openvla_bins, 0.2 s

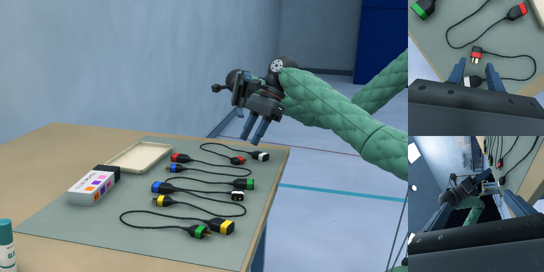R 130 -123 1500, 4 36 -93, -18 92 35, 110. L 127 6 1303, -45 89 1, -50 -26 83, 42. Camera 458, 2 -96 -29

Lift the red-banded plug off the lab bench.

107 140 109 123 122 107 255 128 128 129 128 128 128 97
